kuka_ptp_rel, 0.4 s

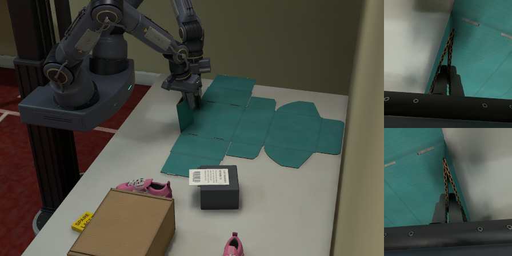R joints -3 40 18 109 -45 34 -22, 457 -53 83, 16 18 -97, -96 26 -11, 3. L joints -9 40 12 109 -39 32 -26, 458 44 83, 16 -19 -97, 96 25 11, 3. Torso joints 492. Base. Camera 961 -1693 1046, -25 81 -53, 96 28 -2

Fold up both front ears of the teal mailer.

R: PTP_REL {A1 0.94, A2 0.01, A3 0.95, A4 0.21, A5 0.36, A6 0.06, A7 -2.92}
R: GRIP(0.0)
L: PTP_REL {A1 0.95, A2 -0.05, A3 0.83, A4 0.49, A5 0.18, A6 -0.47, A7 -2.36}
L: GRIP(0.3)
